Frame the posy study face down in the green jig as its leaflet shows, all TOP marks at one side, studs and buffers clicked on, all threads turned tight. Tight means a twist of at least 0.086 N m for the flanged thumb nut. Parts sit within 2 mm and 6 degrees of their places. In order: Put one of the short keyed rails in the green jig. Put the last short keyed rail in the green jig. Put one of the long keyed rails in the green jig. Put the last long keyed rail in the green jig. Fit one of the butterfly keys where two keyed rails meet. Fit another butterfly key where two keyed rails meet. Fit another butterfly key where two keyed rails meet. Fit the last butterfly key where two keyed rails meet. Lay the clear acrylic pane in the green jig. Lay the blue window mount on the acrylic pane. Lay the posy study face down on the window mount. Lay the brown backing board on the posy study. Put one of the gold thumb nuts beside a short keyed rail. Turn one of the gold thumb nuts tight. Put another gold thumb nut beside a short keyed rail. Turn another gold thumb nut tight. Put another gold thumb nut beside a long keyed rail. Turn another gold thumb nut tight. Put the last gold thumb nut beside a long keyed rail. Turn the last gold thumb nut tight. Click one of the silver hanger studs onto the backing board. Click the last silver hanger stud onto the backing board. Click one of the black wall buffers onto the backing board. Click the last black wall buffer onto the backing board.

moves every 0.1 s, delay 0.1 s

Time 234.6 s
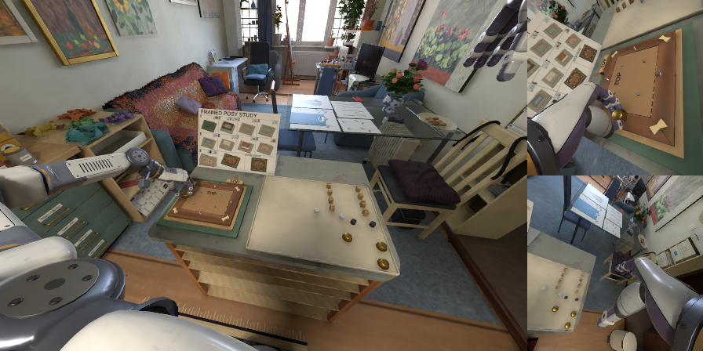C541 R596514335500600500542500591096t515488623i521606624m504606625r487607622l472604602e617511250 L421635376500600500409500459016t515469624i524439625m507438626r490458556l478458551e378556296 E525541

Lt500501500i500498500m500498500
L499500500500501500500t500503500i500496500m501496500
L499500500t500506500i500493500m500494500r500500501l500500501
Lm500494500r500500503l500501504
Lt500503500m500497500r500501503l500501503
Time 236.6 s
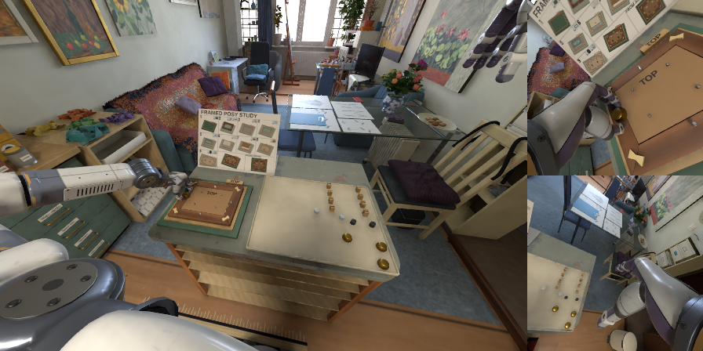C541 R596514335500600500542500591096t515488623i521606624m504606625r487607622l472604602e617511250 L421636375500600499478499402030t515476624i524432626m507430626r490460566l479461559e375552289 E525541

L500499501501457500500
L501500501500449500500
L501500501500441500500
L501501501499437501500
L501501501499437501500t500495500i500507500m499506500
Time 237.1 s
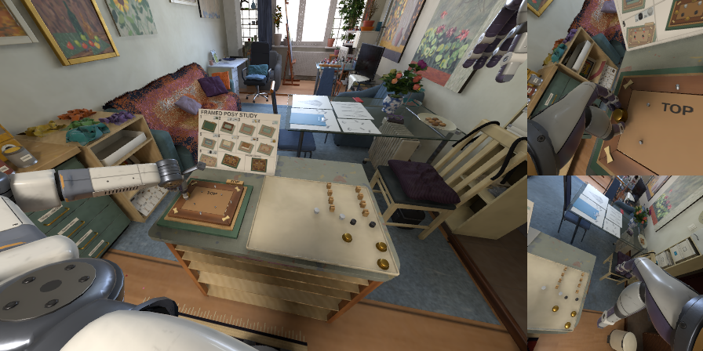C541 R596514335500600500542500591096t515488623i521606624m504606625r487607622l472604602e617511250 L421636376501600501561500421030t515476624i524432626m507430626r490460566l479461559e380559300 E525541

L501501500499437500500e533518540
L500500500499441500500t500495500i500508499m500506499
L500499500498450501500t500498500i500508499m500506499
L501500499498464500500t501500500m500501500
L501501499499481500500t501494498i499502499m500502499
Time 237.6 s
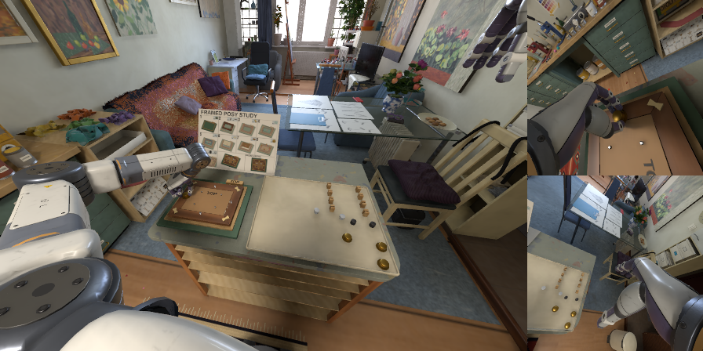C541 R596514335500600500542500591096t515488623i521606624m504606625r487607622l472604602e617511250 L421636376500600501599500513019t515472625i525440626m506437625r490460566l479461559e395568317 E525541

Lt501488497i498503498m500504498r500500497l500500498
Lt502484495i498506497m500507497
Lr500500497l501500497
L500500499499501500500t501486496i498508497r500500497
L500500499499512500500i498508498r500500497l501499497
